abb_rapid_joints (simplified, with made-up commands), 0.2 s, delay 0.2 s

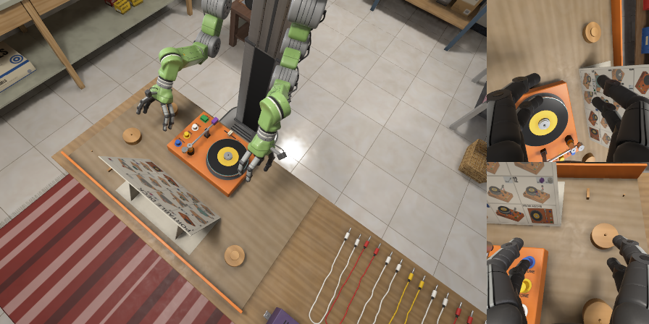R joints -13 6 13 103 145 101 -114, 613 -95 172, 62 7 -78, 9 -100 -2, 124, tips 18 -69 146, 18 70 146, -18 68 147, -18 -68 147. L joints 21 -6 71 62 135 128 -76, 570 380 273, 40 14 -91, 91 -20 37, 79, tips 19 48 147, 18 -47 148, -18 -46 148, -18 46 148. Torso joints 827. Base. Camera 935 514 1114, -39 -19 -90, -61 79 10
T_ROB_R: MoveAbsJ [-12.6,6.2,12.6,103.2,145.2,100.7,-113.9], v10, fine, tool0;
T_ROB_R: g_MoveTo 123.5;
T_ROB_R: Set_thumb [18.4,-69.4,146.1];
T_ROB_R: Set_index [18.4,70.1,146.1];
T_ROB_R: Set_middle [-18.4,68.0,146.9];
T_ROB_R: Set_ring [-18.4,-67.5,146.8];
T_ROB_L: MoveAbsJ [20.7,-6.2,71.1,62.1,135.0,127.7,-76.2], v10, fine, tool0;
T_ROB_L: g_MoveTo 78.5;
T_ROB_L: Set_thumb [18.6,47.9,147.2];
T_ROB_L: Set_index [18.4,-46.6,148.0];
T_ROB_L: Set_middle [-18.4,-45.8,147.8];
T_ROB_L: Set_ring [-18.4,45.9,147.6];
Set_torso [826.7];
Set_base [0.0,0.0,0.0];

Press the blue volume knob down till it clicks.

T_ROB_R: MoveAbsJ [-4.0,11.9,17.3,95.5,137.7,120.0,-128.2], v200, fine, tool0;
T_ROB_R: g_MoveTo 124.0;
T_ROB_R: Set_thumb [18.4,-69.7,146.2];
T_ROB_R: Set_index [18.4,70.3,146.1];
T_ROB_R: Set_middle [-18.4,70.0,146.3];
T_ROB_R: Set_ring [-18.4,-69.5,146.3];
T_ROB_L: MoveAbsJ [20.7,-6.3,71.2,62.1,135.0,127.8,-76.3], v10, fine, tool0;
T_ROB_L: g_MoveTo 85.3;
T_ROB_L: Set_thumb [18.6,50.4,146.5];
T_ROB_L: Set_index [18.4,-50.8,146.5];
T_ROB_L: Set_middle [-18.4,-50.8,146.8];
T_ROB_L: Set_ring [-18.4,50.9,146.7];
Set_base [0.0,-0.1,0.0];
